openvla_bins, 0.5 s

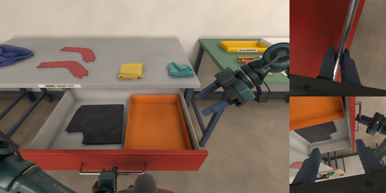R 185 23 440, -67 55 49, 0 66 -75, 60. L -115 294 538, 2 -2 100, 0 100 2, 12. Base. Head 0 41. Camera 636, 0 -75 -66

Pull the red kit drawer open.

128 128 128 128 128 128 140 130 130 126 129 129 129 1 128 128 128 128 128
